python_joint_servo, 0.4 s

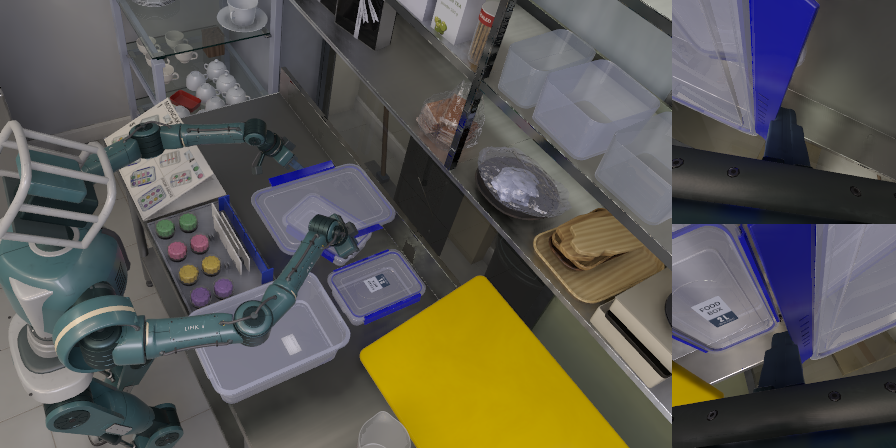R joints 87 20 -78 55 68 -60 41, 735 -135 192, 62 17 -77, 1 98 22, 0. L joints 84 26 -72 57 68 -59 36, 736 182 187, 63 -19 -75, -1 97 -25, 0. Torso joints 400. Base. Camera 38 -963 1508, 40 52 -76, 86 -49 11
right.servo_j([1.524, 0.355, -1.363, 0.957, 1.186, -1.045, 0.721])
right.gripper.move(0.000)
left.servo_j([1.462, 0.459, -1.265, 0.998, 1.187, -1.030, 0.636])
left.gripper.move(0.000)
torso.move(0.400)
base.move(0.000, 0.000, 0.000)

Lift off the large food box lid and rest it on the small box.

right.servo_j([1.517, 0.092, -1.373, 0.637, 1.183, -0.966, 0.671])
left.servo_j([1.436, 0.464, -1.237, 0.787, 1.295, -0.948, 0.383])
